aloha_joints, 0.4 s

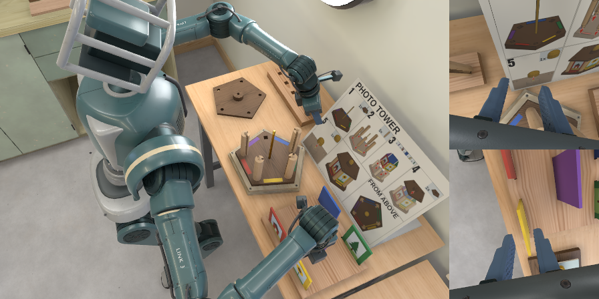R joints -39 75 54 119 -94 105 -73, 305 -464 169, 4 1 -100, 100 1 4, 26. L joints 96 1 -94 70 -101 72 47, 562 -93 176, 37 -16 -92, -42 -91 -1, 41. Torso joints 371. Base. Camera 24 -649 1052, 20 52 -83, 93 -38 -1
[1.668, 0.010, -1.645, 1.216, -1.758, 1.254, 0.822, 0.37, -0.675, 1.300, 0.938, 2.079, -1.642, 1.840, -1.281, 0.24, 0.371, 0.000, 0.000, 0.000]

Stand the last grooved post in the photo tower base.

[1.594, 0.120, -1.551, 1.059, -1.586, 1.196, 0.060, 0.37, -0.675, 1.301, 0.937, 2.080, -1.642, 1.840, -1.280, 0.24, 0.371, 0.000, 0.000, 0.000]
